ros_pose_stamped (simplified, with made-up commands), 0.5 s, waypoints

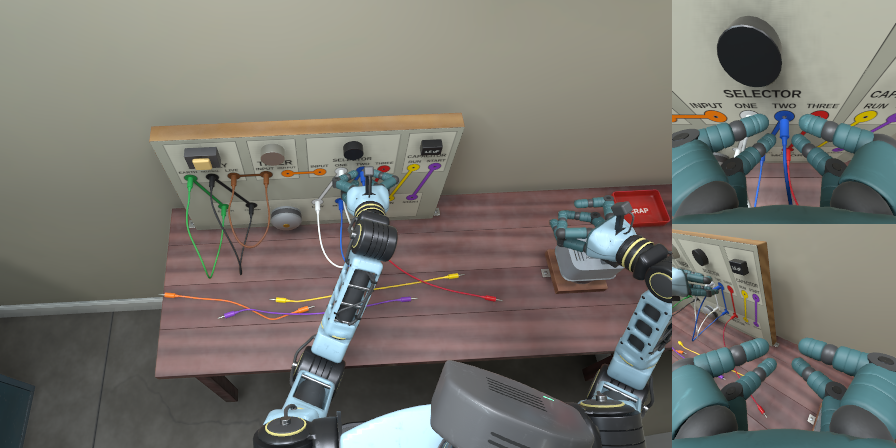R 469 -291 1140, 79 45 -43, 50 -87 0, 25, tips 19 -21 109, 19 21 110, -19 17 131, -19 -16 131. L 616 73 1069, 89 -1 -45, -1 -100 0, 25, tips 19 20 109, 19 -21 109, -19 -17 131, -19 17 131. Base. Camera 29 167 1996, 46 -3 -89, -6 -100 0
right_pose: {position: {x: 0.4690, y: -0.2912, z: 1.1402}, orientation: {x: -0.816, y: -0.217, z: -0.518, w: 0.138}}
right_gripper: {position: 0.0249}
right_thumb: {thumb_x: 0.0186, thumb_y: -0.0206, thumb_z: 0.1092}
right_index: {index_x: 0.0186, index_y: 0.0205, index_z: 0.1095}
right_middle: {middle_x: -0.0186, middle_y: 0.0166, middle_z: 0.1311}
right_ring: {ring_x: -0.0186, ring_y: -0.0165, ring_z: 0.1309}
left_pose: {position: {x: 0.6162, y: 0.0734, z: 1.0686}, orientation: {x: 0.852, y: -0.005, z: 0.524, w: 0.004}}
left_gripper: {position: 0.0253}
left_thumb: {thumb_x: 0.0186, thumb_y: 0.0204, thumb_z: 0.1094}
left_index: {index_x: 0.0186, index_y: -0.0211, index_z: 0.1094}
left_middle: {middle_x: -0.0186, middle_y: -0.0166, middle_z: 0.1313}
left_ring: {ring_x: -0.0186, ring_y: 0.0168, ring_z: 0.1310}
base: {forward: 0.0000, left: 0.0000, turn_left: 0.000}

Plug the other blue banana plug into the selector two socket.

right_pose: {position: {x: 0.4692, y: -0.2911, z: 1.1401}, orientation: {x: -0.816, y: -0.217, z: -0.517, w: 0.138}}
right_gripper: {position: 0.0251}
right_thumb: {thumb_x: 0.0186, thumb_y: -0.0210, thumb_z: 0.1089}
right_index: {index_x: 0.0186, index_y: 0.0205, index_z: 0.1097}
right_ring: {ring_x: -0.0186, ring_y: -0.0167, ring_z: 0.1315}
left_pose: {position: {x: 0.6140, y: 0.0735, z: 1.0679}, orientation: {x: 0.852, y: -0.001, z: 0.523, w: 0.002}}
left_gripper: {position: 0.0252}
left_thumb: {thumb_x: 0.0186, thumb_y: 0.0199, thumb_z: 0.1088}
left_index: {index_x: 0.0186, index_y: -0.0213, index_z: 0.1095}
left_middle: {middle_x: -0.0186, middle_y: -0.0087, middle_z: 0.1313}
left_ring: {ring_x: -0.0186, ring_y: 0.0088, ring_z: 0.1310}
